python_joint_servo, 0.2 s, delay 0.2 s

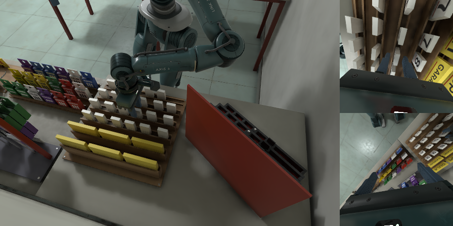R joints 114 9 -89 85 -67 97 -103, 416 26 374, 0 0 -100, 0 100 0, 110. L joints 21 63 -30 110 64 -93 -26, 383 358 75, -1 0 -100, 85 53 -1, 34. Torso joints 445. Base. Camera 548 776 695, -33 -44 -84, -76 65 -4
right.servo_j([1.991, 0.164, -1.551, 1.482, -1.164, 1.691, -1.794])
right.gripper.move(0.110)
left.servo_j([0.369, 1.097, -0.529, 1.926, 1.122, -1.626, -0.458])
left.gripper.move(0.034)
torso.move(0.445)
base.move(0.000, 0.000, 0.000)

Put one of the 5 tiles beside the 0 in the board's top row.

left.gripper.move(0.000)
